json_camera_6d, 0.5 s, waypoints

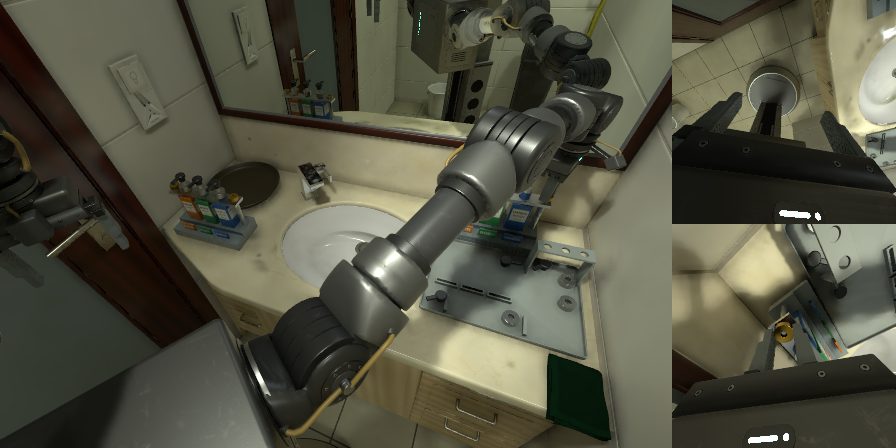R 509 -74 760, 8 70 71, -71 54 -45, 25. L -393 53 486, 9 70 71, 84 -44 33, 110. Base. Camera 690, -9 -70 -71
{"right": {"position": [0.509, -0.074, 0.760], "rotation": [0.694, 0.469, -0.545, -0.715, 0.538, -0.447], "gripper": 0.025}, "left": {"position": [-0.393, 0.053, 0.486], "rotation": [-0.543, -0.562, 0.624, 0.835, -0.438, 0.332], "gripper": 0.110}, "base": [0.000, 0.000, 0.000]}

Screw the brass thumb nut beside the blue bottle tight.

{"right": {"position": [0.509, -0.074, 0.760], "rotation": [0.965, 0.121, -0.233, -0.249, 0.702, -0.668], "gripper": 0.040}, "left": {"position": [-0.393, 0.053, 0.487], "rotation": [-0.543, -0.562, 0.624, 0.835, -0.438, 0.332], "gripper": 0.110}, "base": [0.000, 0.000, 0.000]}
